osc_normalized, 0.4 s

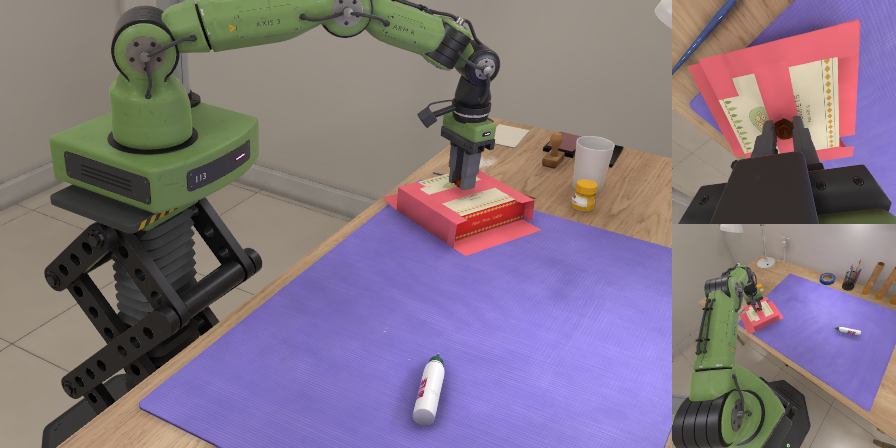R 442 365 81, -1 -1 -100, 89 -45 0, 24. Camera 966 -978 750, -45 76 -48, 85 52 3

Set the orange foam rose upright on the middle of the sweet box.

[-0.002, 0.009, -0.062, 0.000, 0.000, 0.000, 0.53]
